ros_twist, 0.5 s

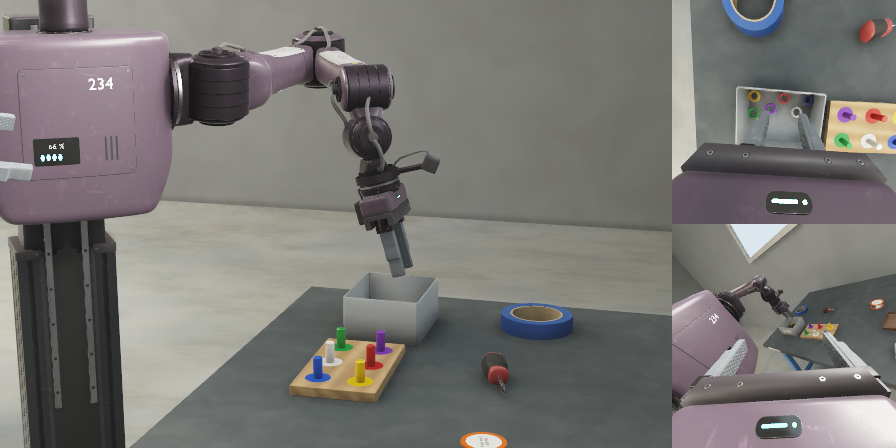R 323 -114 351, -12 98 -18, 92 4 -39, 110. L 220 473 109, 17 21 -96, 78 -63 0, 41. Camera 1751 -263 575, -90 37 -23, 38 93 0

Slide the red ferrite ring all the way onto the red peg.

right_twist: {linear: {x: 0.000, y: 0.001, z: 0.000}, angular: {x: 0.00, y: 0.00, z: 0.00}}
right_gripper: {position: 0.110}
left_twist: {linear: {x: 0.029, y: 0.035, z: -0.123}, angular: {x: 0.01, y: 0.01, z: 0.00}}
left_gripper: {position: 0.041}
